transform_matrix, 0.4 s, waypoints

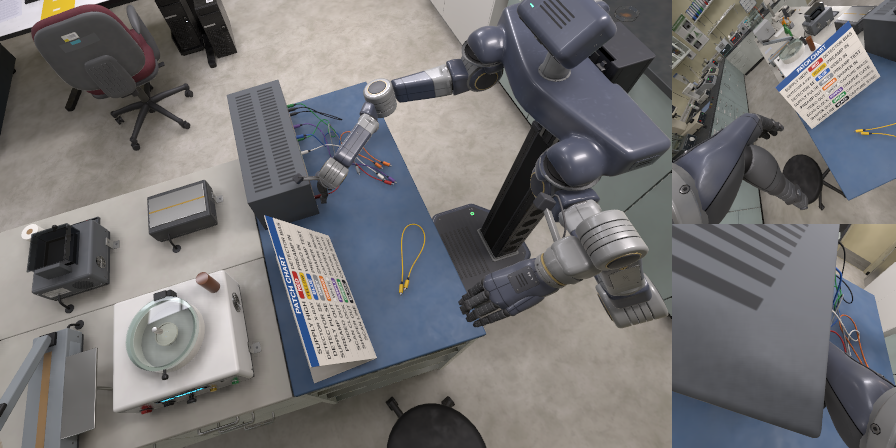R 635 -130 900, 22 18 -96, -9 -98 -20, 11, tips 18 28 106, 18 65 107, 7 44 74, -10 41 63, -22 39 56. L 377 433 1260, 0 0 -100, -100 0 0, 96, tips 15 12 123, 21 -106 124, 4 -106 125, -13 -107 122, -28 -104 102. Base. Camera 639 575 1994, -2 -47 -88, -96 27 -12
right matrix: 0.971 -0.086 0.222 0.635 -0.128 -0.975 0.180 -0.130 0.201 -0.203 -0.958 0.900; gripper: 0.011; thumb: 0.018 0.028 0.106; index: 0.018 0.065 0.107; middle: 0.007 0.044 0.074; ring: -0.010 0.041 0.063; little: -0.022 0.039 0.056
left matrix: 0.000 -1.000 -0.002 0.377 -1.000 0.000 -0.002 0.433 0.002 0.002 -1.000 1.260; gripper: 0.096; thumb: 0.015 0.012 0.123; index: 0.021 -0.106 0.124; middle: 0.004 -0.106 0.125; ring: -0.013 -0.107 0.122; little: -0.028 -0.104 0.102
base: 0.000 0.000 0.000

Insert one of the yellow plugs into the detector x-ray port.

right matrix: 0.978 0.047 0.202 0.598 0.009 -0.982 0.186 -0.101 0.207 -0.181 -0.961 0.932; gripper: 0.012; index: 0.018 0.066 0.107; middle: 0.007 0.043 0.073; ring: -0.010 0.041 0.066; little: -0.021 0.039 0.059
left matrix: 0.000 -1.000 -0.001 0.376 -1.000 0.000 -0.001 0.433 0.001 0.001 -1.000 1.260
